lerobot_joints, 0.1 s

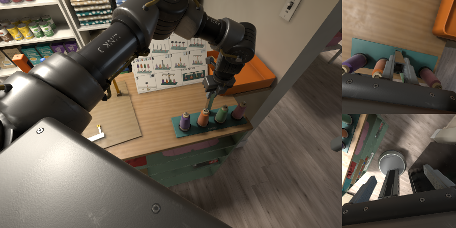R joints 142 36 -106 134 -70 41 -171, 362 -222 1269, 0 0 -100, 0 -100 0, 110. L joints 100 2 -122 75 -68 7 25, 616 113 1006, 15 14 -98, 68 -74 0, 20. Torso joints 838. Base. Head 29 54. Camera 114 35 1524, 51 29 -81, 49 -87 0
{"right_j1.pos": 142.5, "right_j2.pos": 36.0, "right_j3.pos": -106.4, "right_j4.pos": 134.3, "right_j5.pos": -70.5, "right_j6.pos": 40.5, "right_j7.pos": -170.7, "right_grip.pos": 100, "left_j1.pos": 100.5, "left_j2.pos": 2.5, "left_j3.pos": -121.5, "left_j4.pos": 74.8, "left_j5.pos": -67.6, "left_j6.pos": 7.2, "left_j7.pos": 25.3, "left_grip.pos": 18, "t1.pos": 838.1, "forward.pos": 0.0, "left.pos": 0.0, "turn_left.pos": 0.0, "pan.pos": 29.3, "tilt.pos": 54.2}

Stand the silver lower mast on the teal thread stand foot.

{"right_j1.pos": 142.5, "right_j2.pos": 35.9, "right_j3.pos": -106.4, "right_j4.pos": 134.3, "right_j5.pos": -70.5, "right_j6.pos": 40.5, "right_j7.pos": -170.6, "right_grip.pos": 100, "left_j1.pos": 100.1, "left_j2.pos": 2.6, "left_j3.pos": -121.6, "left_j4.pos": 74.8, "left_j5.pos": -67.5, "left_j6.pos": 6.9, "left_j7.pos": 25.3, "left_grip.pos": 0, "t1.pos": 838.2, "forward.pos": 0.1, "left.pos": 0.0, "turn_left.pos": 0.0, "pan.pos": 29.3, "tilt.pos": 54.2}
